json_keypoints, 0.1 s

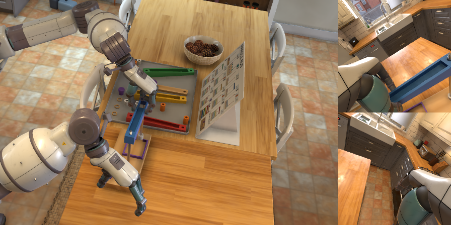R 777 -553 288, 0 0 -100, 87 -50 0, 119, tips 21 -14 152, 30 130 154, 6 130 155. L 804 -117 249, -1 -5 -100, -99 14 0, 14, tips 21 -33 153, 23 -81 154, 9 -55 83. Base. Camera 816 -1384 1345, 6 75 -65, 99 3 12
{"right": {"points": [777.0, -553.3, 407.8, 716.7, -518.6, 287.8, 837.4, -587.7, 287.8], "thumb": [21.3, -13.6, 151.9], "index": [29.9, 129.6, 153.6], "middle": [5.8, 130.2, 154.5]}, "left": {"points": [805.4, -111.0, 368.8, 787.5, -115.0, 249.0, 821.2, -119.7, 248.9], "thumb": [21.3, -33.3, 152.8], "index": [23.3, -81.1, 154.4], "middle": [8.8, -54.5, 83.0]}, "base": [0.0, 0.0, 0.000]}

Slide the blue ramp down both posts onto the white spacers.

{"right": {"points": [776.5, -553.8, 407.7, 716.4, -518.9, 287.7, 837.1, -587.9, 287.7], "thumb": [21.2, -13.5, 151.9]}, "left": {"points": [805.1, -112.4, 370.8, 794.3, -116.3, 250.9, 814.2, -119.0, 250.9], "thumb": [24.2, -61.7, 143.6], "index": [28.0, -52.6, 144.4], "middle": [8.7, -54.5, 79.6]}, "base": [-0.2, 0.1, 0.000]}
